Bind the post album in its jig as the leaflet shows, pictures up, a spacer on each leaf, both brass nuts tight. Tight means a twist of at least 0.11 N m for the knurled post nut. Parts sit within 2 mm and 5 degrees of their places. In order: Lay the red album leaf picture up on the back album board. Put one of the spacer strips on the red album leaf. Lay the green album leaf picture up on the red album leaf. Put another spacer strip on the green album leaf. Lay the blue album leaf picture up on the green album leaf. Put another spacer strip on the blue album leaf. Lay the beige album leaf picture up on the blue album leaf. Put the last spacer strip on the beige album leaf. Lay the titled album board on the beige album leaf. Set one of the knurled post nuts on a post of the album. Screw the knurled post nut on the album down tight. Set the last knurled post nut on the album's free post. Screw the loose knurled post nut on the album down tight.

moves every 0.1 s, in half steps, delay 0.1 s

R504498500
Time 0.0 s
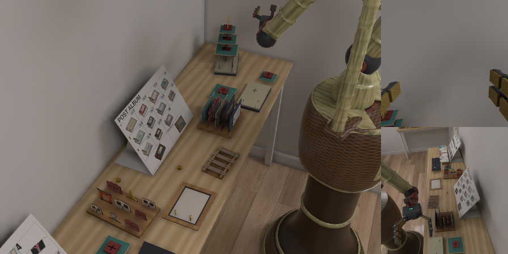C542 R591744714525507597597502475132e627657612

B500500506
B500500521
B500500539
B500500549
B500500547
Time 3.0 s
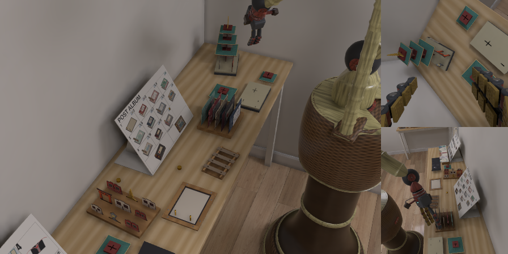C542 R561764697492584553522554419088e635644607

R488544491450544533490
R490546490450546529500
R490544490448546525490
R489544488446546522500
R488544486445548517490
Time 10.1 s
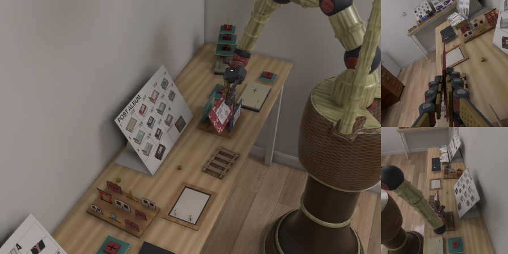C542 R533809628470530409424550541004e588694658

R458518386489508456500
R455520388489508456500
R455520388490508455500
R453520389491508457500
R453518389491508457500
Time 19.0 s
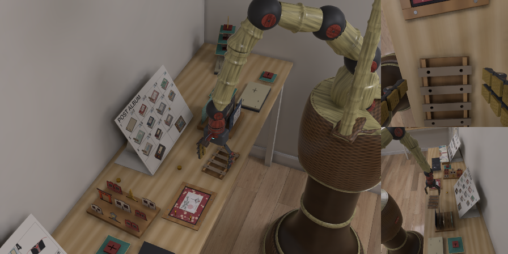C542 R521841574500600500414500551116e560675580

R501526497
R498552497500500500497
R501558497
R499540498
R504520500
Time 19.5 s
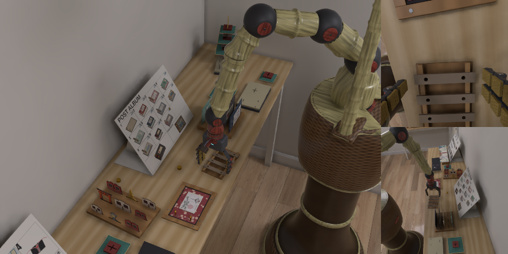C542 R520850573501600500414500551116e556683579

hold
hold
R504496500500498500477
hold
R501498502500500500500
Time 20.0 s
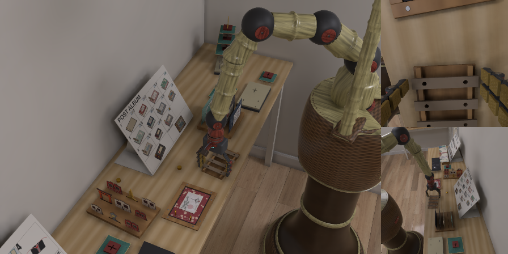C542 R521853573500600500414500551110e556685579

hold
R503498501
hold
hold
hold
R502474496
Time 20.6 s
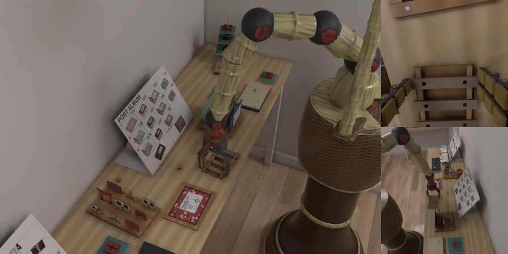C542 R521853573500600500414500551103e555685579

R498450488
R481436462500498500500
R469442437500494500500
R451460410500492500500
R445480395500492500500
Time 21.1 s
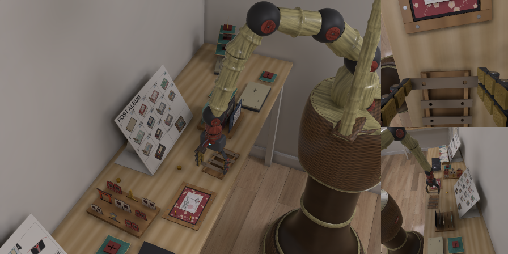C542 R517842566500600500413500549103e559678574

R444494389499492498500
R442496390498492501500
R443496392497494502500
R447498394497494502500
R451500401499494503500
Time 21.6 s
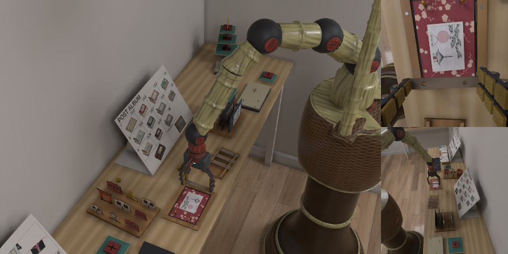C542 R501841538501600501410501543103e559685559

R457506412499496503500
R465508430
R477510451498498501500
R488506475
hold
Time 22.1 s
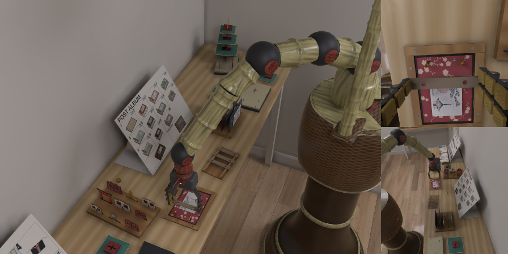C542 R490843516501600501408500540103e557699548

hold
hold
hold
hold
R502498499
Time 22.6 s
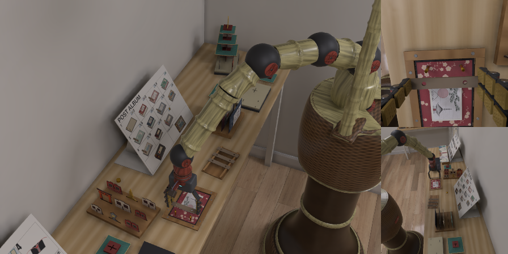C542 R490843516500600500408500540103e557699548

R500500496
R501502493
R501504493
R501504493
R499504494
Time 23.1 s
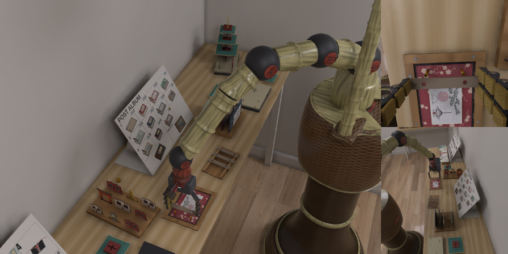C542 R489845514500600500408500540103e557701547

R499504494498500501500
R500504496
R502504499
R503504501
R504506500
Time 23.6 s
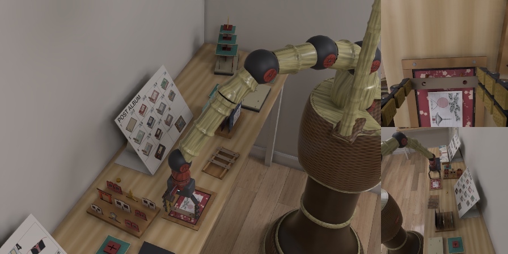C542 R488847513500600500408500540103e556703546

R504508500
R503508501
R503508501
R503508501
R503508501
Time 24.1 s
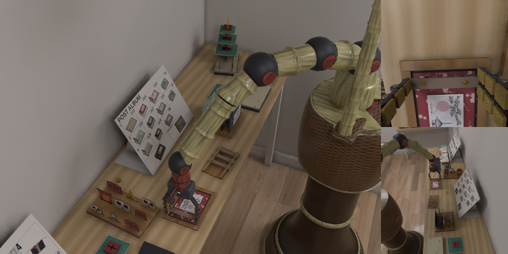C542 R489850513500600500408500540103e556706546

R503506501
R503508501
R503508501
R504508502
R503502501
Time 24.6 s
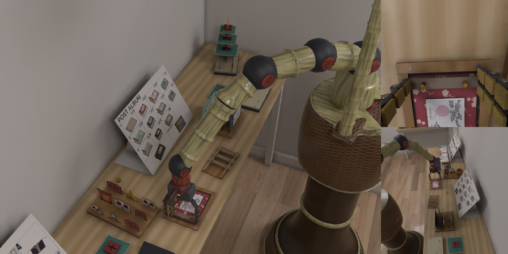C542 R489853513500600500408500540103e555708546

hold
hold
R503496501500500500510
R503496501500500500508
hold
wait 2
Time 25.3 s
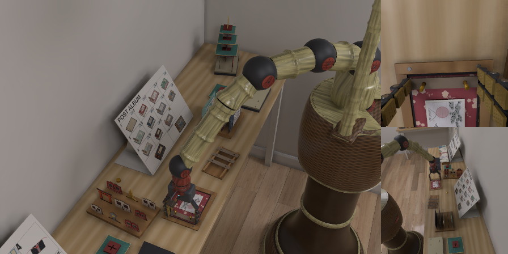C542 R488854513500600500408500540104e555709546

hold
hold
R504496500
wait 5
R504494502
hold
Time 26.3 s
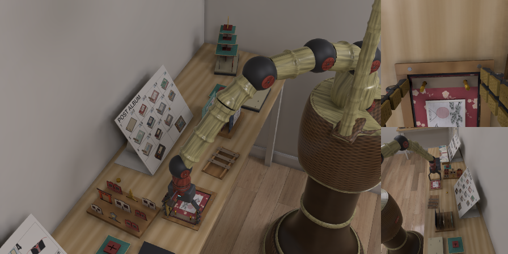C542 R489854513500600500408500540111e555709546

hold
hold
R503464501
R502428499
R501394497
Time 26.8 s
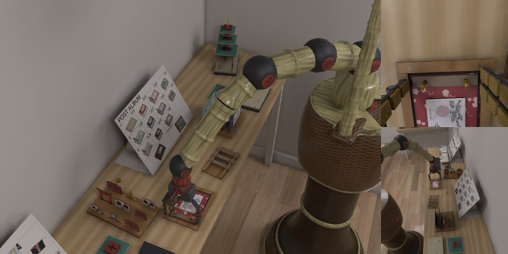C542 R489852513500600500408500540111e556707546

R505384502
R505374509
R506376522497500499493
R512394549490500503500
R519416579482500505486
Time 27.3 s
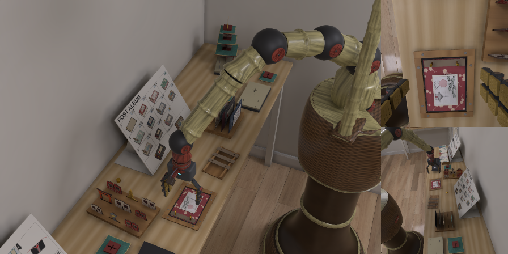C542 R489823515499600499408499540111e562684550

R527448604479500507500
R527472616475500509480
R530492621474500508500
R527496620475500509486
R529496619475500509500
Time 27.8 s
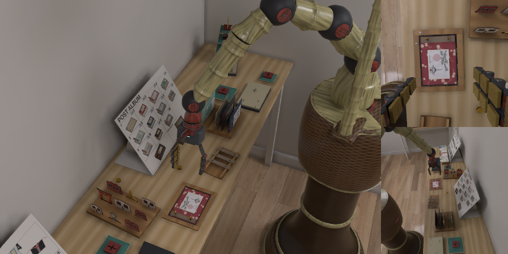C542 R495811541491597479408500540090e568664572

R530496618475500509489
R530494618474500510500
R530496618474500510489
R529496619475500512500
R529496619476498511489
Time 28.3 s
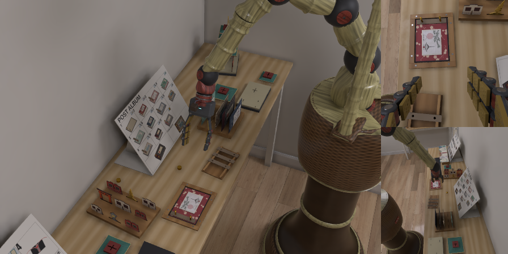C542 R502811572482589457408501540073e572662598

R529496619476498511500
R530496618474500510489
R530496618474500510500
R529496619475500509489
R526496619475500509500
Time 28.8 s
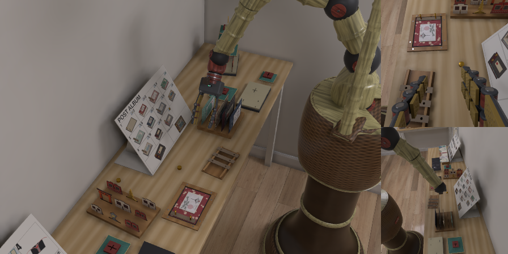C542 R510810607473573437408500539053e577671632

R528496618474500510489
R530496618475500512500
R529496619476500511488
R529498619475500509500
R529498619474500510489
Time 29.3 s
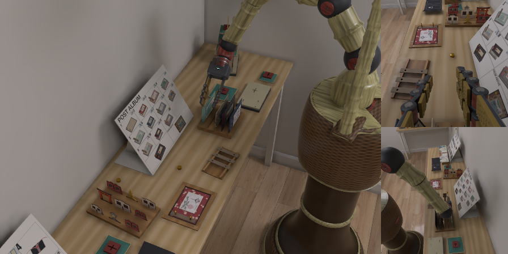C542 R516810635467556423408500539037e582683653

R529498619474500510500
R529498619476500511491
R528508618476500511500
R528522610477500508495
R522542591484500504500
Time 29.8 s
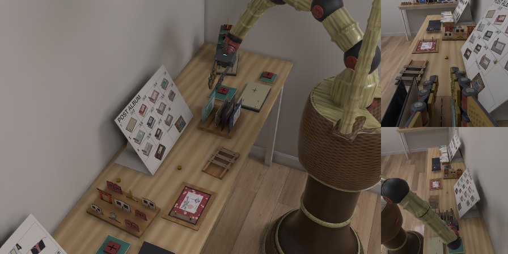C542 R523810667463534413408500539020e590705675

R515556567492500502500
R510556542
R507546524
R500524509
R499508498
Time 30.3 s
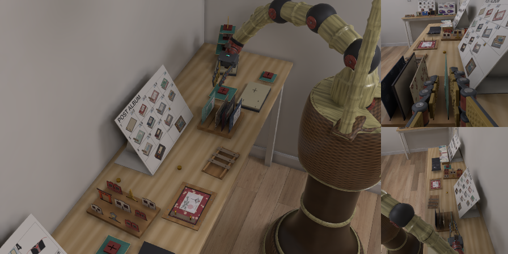C542 R528824686463525411408501538018e595732685

hold
hold
hold
hold
R500498496
R499498494
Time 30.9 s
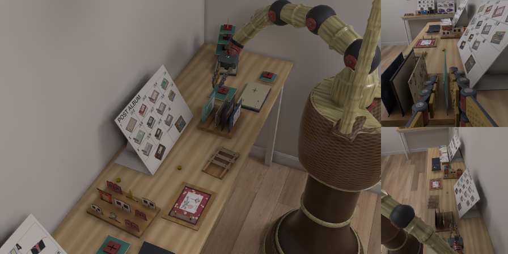C542 R528824685463526411408501539018e595732684

hold
R500496496
hold
hold
R498510485501502502500
R497524474501504502500
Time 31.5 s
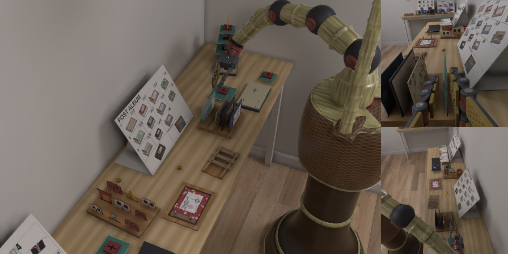C542 R527825685463526411408501539018e595732684

R495534466
R491534468500502500500
R490534466
R491534468
R492528474
